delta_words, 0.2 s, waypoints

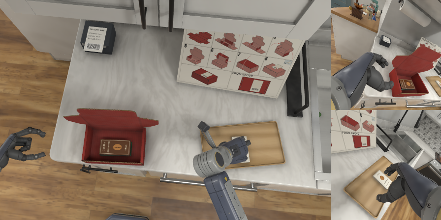R 226 961 169, 0 99 14, 94 -5 33, 72, tips 15 3 125, 24 90 126, 7 90 125, -10 40 66, -22 39 59. L -406 910 166, 88 47 12, 15 -4 -99, 52, tips 15 -13 124, 24 -80 125, 7 -81 125, -10 -40 66, -22 -39 59. Base. Camera 1990, 0 95 30, 100 -1 0

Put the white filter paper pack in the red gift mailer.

R right 39 down 10 away 4 tipnear 3 cw 9 tipleft 1 open 1t500500500i500500500m500500500r500500500l501500499 L right 0 close 1t500499500i500499500m500500500r500500500l500500500 B500500500
